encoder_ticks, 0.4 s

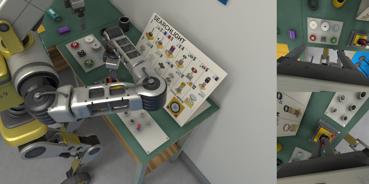R joints 98 27 -97 118 -85 84 -52, 341 -56 107, 0 0 -100, -63 -78 0, 13. L joints 114 63 -90 133 -67 98 -108, 295 215 216, 0 0 -100, 0 -100 0, 110. Torso joints 358. Base. Camera 89 -610 860, 32 46 -83, 87 -49 6
3161,2360,942,3389,1079,3000,1461,13,3351,2767,1028,3562,1290,3168,816,110,358,0,0,2048

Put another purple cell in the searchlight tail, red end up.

3156,2361,935,3395,1064,2994,1468,9,3351,2767,1028,3562,1290,3168,816,110,358,0,0,2048
